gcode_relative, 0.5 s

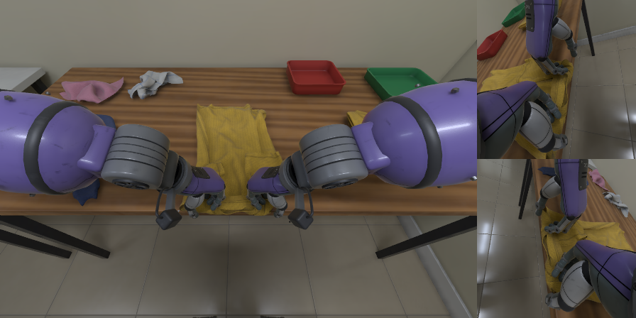R 360 -68 32, -14 -19 -97, 59 77 -24, 30, tips 15 25 124, 21 70 125, 4 69 125, -13 70 122. L 359 79 32, -14 19 -97, -60 76 24, 29, tips 15 -25 125, 21 -69 125, 4 -69 125, -13 -70 122. Base. Head 0 52. Camera 185 0 436, 62 0 -78, 0 -100 0

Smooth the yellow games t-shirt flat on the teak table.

T1 G91 G1 X-9.0 Y-0.7 Z40.6 A-0.1 B0.0 C0.2 S29.9
T1 M100 (middle) 0.0 0.8 0.9
T1 M100 (ring) 0.0 1.2 0.0
T2 G91 G1 X-8.5 Y0.5 Z40.5 A0.0 B0.1 C-0.2 S29.4
